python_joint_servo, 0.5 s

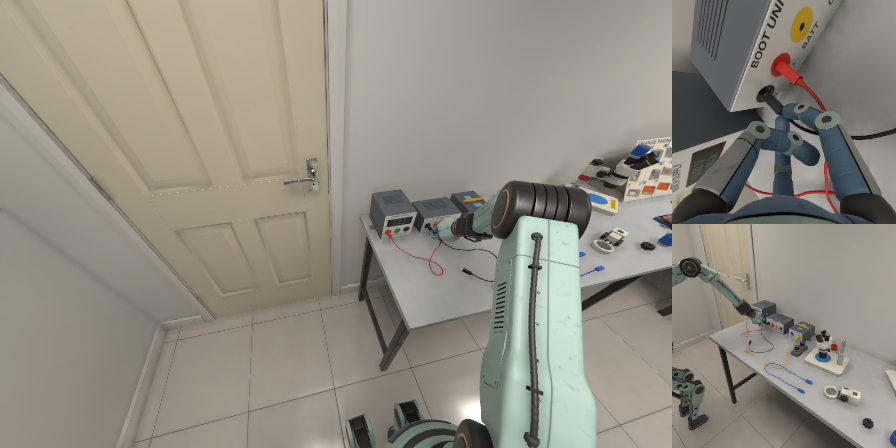R joints 37 52 82 85 27 70, 599 -354 814, 65 0 -76, -76 0 -65, 14, tips 0 28 101, 8 3 146, -9 2 146. Torso joints 247. Base. Camera 54 192 1498, 70 -16 -70, -22 -98 0
arm.servo_j([0.640, 0.902, 1.433, 1.484, 0.477, 1.222])
arm.gripper.move(0.014)
arm.move_thumb(0.000, 0.028, 0.101)
arm.move_index(0.008, 0.003, 0.146)
arm.move_middle(-0.009, 0.002, 0.146)
torso.move(0.247)
base.move(0.000, 0.000, 0.000)

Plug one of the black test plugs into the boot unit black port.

arm.servo_j([0.631, 0.915, 1.403, 1.457, 0.473, 1.259])
arm.gripper.move(0.003)
arm.move_thumb(0.000, 0.028, 0.100)
arm.move_index(0.006, 0.005, 0.147)
arm.move_middle(-0.004, 0.004, 0.147)
